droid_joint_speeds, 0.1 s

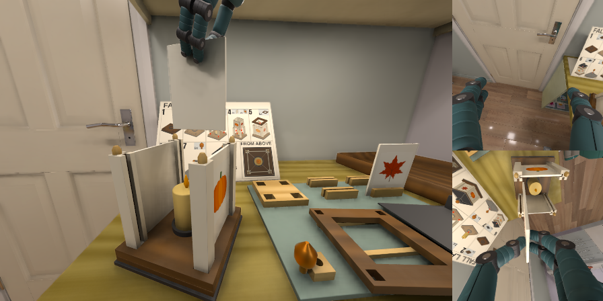R joints 150 46 -121 92 -20 48 58, 467 47 310, 8 49 -87, -96 26 6, 0, tips 0 -9 145, 12 6 146, -12 6 146. L joints -7 71 73 138 -98 100 -53, 318 472 316, 75 15 -64, 21 -98 1, 126, tips 0 75 145, 12 -74 147, -12 -74 147. Torso joints 466. Base. Head 0 14. Camera 201 0 215, 97 0 -24, 0 -100 0

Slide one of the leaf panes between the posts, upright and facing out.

[-0.06, -0.01, -0.02, 0.00, -0.04, -0.08, -0.04, 1.00, 0.000, 0.000, 0.000, 0.000, 0.000, 0.000, 0.000, 0.000, 0.000, 0.00, 0.00, 0.01, 0.00, 0.00, 0.00, 0.00, 0.00, 0.000, 0.000, 0.000, 0.000, 0.000, 0.000, 0.000, 0.000, 0.000, 0.000, 0.000, 0.000, 0.00, 0.00, 0.00]
